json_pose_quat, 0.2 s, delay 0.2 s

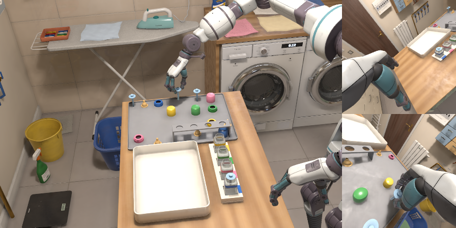R 556 -692 118, -1 0 -100, 98 18 -1, 32, tips 21 30 153, 34 82 155, 9 83 154. L 599 354 352, 1 0 -100, -87 50 0, 119, tips 21 14 152, 30 -130 154, 6 -130 154. Base. Camera 1194 942 1268, -27 -75 -60, -92 38 -6
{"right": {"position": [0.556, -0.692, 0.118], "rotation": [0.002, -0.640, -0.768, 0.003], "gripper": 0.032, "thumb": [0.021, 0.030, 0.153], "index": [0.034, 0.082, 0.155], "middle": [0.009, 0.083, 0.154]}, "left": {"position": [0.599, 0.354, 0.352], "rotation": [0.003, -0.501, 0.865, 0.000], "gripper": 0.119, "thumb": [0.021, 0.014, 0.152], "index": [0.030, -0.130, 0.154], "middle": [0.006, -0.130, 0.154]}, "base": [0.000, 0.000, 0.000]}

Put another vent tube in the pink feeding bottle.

{"right": {"position": [0.557, -0.672, 0.125], "rotation": [0.003, -0.635, -0.773, 0.002], "gripper": 0.017, "thumb": [0.022, 0.035, 0.153], "index": [0.033, 0.078, 0.154], "middle": [0.009, 0.082, 0.154]}, "left": {"position": [0.599, 0.353, 0.352]}}
